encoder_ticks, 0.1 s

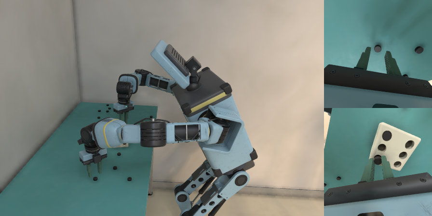R joints 127 36 -89 109 -83 94 -52, 472 -136 123, 2 -1 -100, 81 58 1, 19. L joints 134 28 -119 76 -71 74 -19, 607 214 40, -1 0 -100, -87 -50 1, 36. Torso joints 383. Base. Camera 477 1219 786, -15 -91 -39, -99 14 5
3493,2452,1041,3287,1107,3115,1459,19,3567,2372,698,2909,1240,2886,1832,36,383,0,0,2048

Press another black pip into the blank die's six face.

3486,2454,1035,3293,1097,3106,1496,10,3567,2372,698,2909,1240,2886,1832,36,383,0,0,2048
